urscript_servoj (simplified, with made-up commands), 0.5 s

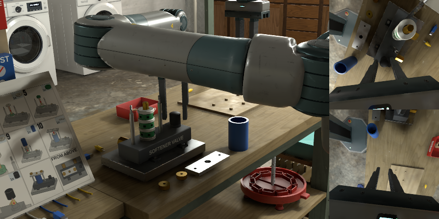R joints 115 47 -98 114 -70 93 -23, 526 -234 225, 0 0 -100, 100 -1 0, 32. L joints 96 22 -94 101 -84 88 -157, 581 43 102, 0 0 -100, 82 57 0, 46. Torso joints 675. Base. Camera -237 949 538, 65 -69 -32, -74 -68 -4
right: servoj([2.0078, 0.8165, -1.7114, 1.9903, -1.2267, 1.6146, -0.3976])
right: rq_move(192)
left: servoj([1.6822, 0.3784, -1.6348, 1.7555, -1.4731, 1.5281, -2.7315])
left: rq_move(163)
set_torso([0.675])
set_base([0.000, 0.000, 0.0000])

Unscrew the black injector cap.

left: servoj([1.6790, 0.3769, -1.6367, 1.7565, -1.4763, 1.5258, -2.7290])
left: rq_move(254)
set_base([0.000, 0.000, 0.0002])
